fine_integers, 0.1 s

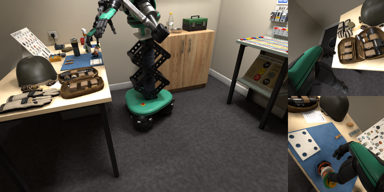R 453 -5 870, 0 1 -100, 91 41 0, 48, tips 14 11 124, 23 73 125, 6 73 125, -10 41 64, -21 39 60. L 346 478 1032, 0 1 -100, -85 -53 -1, 96, tips 15 12 123, 21 -106 124, 4 -106 125, -12 -107 122, -28 -104 102. Base. Camera 388 1541 1207, -19 -84 -51, -97 25 -5
45261,-518,87035,-17072,-26337,-114,4762,1446,1056,12410,2342,7297,12543,602,7339,12511,-986,4089,6430,-2149,3913,5964,34566,47809,103162,-27381,15196,41,9600,1511,1202,12308,2108,-10567,12423,402,-10621,12530,-1249,-10690,12154,-2810,-10438,10221,0,0,0

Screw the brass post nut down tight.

45324,-600,89200,-16840,-26484,-111,7215,1046,-444,12210,2342,8596,12543,603,8639,12511,-988,4093,6491,-2109,3983,5890,34604,47801,103169,-27383,15196,45,9600,1511,1202,12308,2108,-10567,12423,402,-10621,12530,-1249,-10690,12154,-2810,-10438,10221,20,4,2
